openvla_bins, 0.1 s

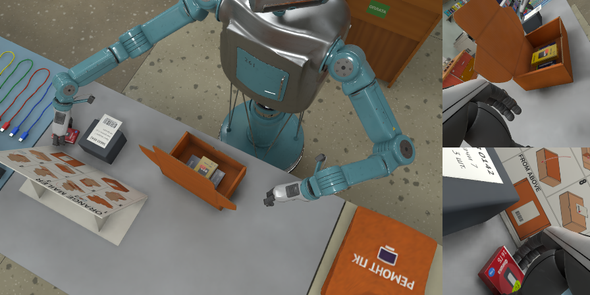R -576 -48 1450, -22 32 92, -25 90 -37, 50, tips 15 13 124, 21 77 125, 4 77 125. L 191 161 1222, 2 38 92, 99 -12 3, 54, tips 15 -12 125, 21 -81 126, 4 -81 125. Base. Camera 2170, -1 -38 -92

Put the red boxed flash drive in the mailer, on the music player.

127 128 127 128 128 128 90 128 128 128 128 128 128 128 128 128 128 128 128 128 128 128 143 128 128 128 128 128 128 128 128 128 128 128 128
